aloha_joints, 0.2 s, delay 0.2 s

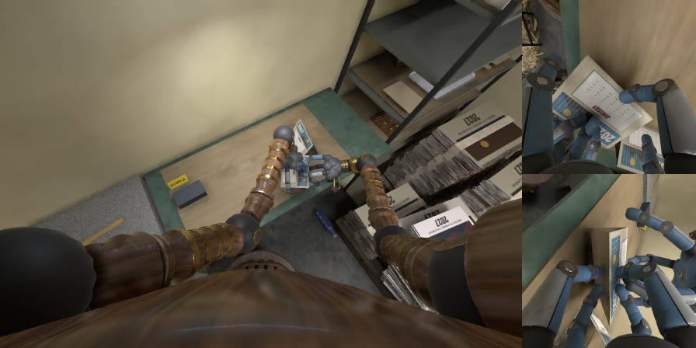R joints 64 20 -63 59 79 -81 -65, 587 -220 110, 11 85 -52, 74 28 61, 36, tips 0 -28 178, 28 2 178, 2 28 178, -27 -1 178. L joints -62 27 48 66 -9 -83 -78, 594 -143 117, -3 -19 -98, 10 98 -19, 55, tips 0 37 168, 116 0 177, 0 -37 168, -117 0 177. Torso joints 737. Camera 98 -4 1100, 43 0 -90, 0 -100 0
[-1.079, 0.471, 0.845, 1.160, -0.157, -1.454, -1.370, 0.28, 0.000, 0.037, 0.168, 0.116, 0.000, 0.177, 0.000, -0.037, 0.168, -0.117, 0.000, 0.177, 1.125, 0.354, -1.106, 1.026, 1.380, -1.417, -1.127, 0.19, 0.000, -0.028, 0.178, 0.028, 0.002, 0.178, 0.002, 0.028, 0.178, -0.027, -0.001, 0.178, 0.737]

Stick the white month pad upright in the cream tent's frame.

[-1.068, 0.451, 0.845, 1.182, -0.141, -1.465, -1.388, 0.29, 0.000, 0.038, 0.169, 0.141, 0.000, 0.162, 0.000, -0.038, 0.169, -0.144, 0.000, 0.160, 1.123, 0.353, -1.107, 1.026, 1.377, -1.414, -1.127, 0.17, 0.000, -0.029, 0.178, 0.025, 0.000, 0.177, 0.000, 0.024, 0.177, -0.026, 0.000, 0.177, 0.737]
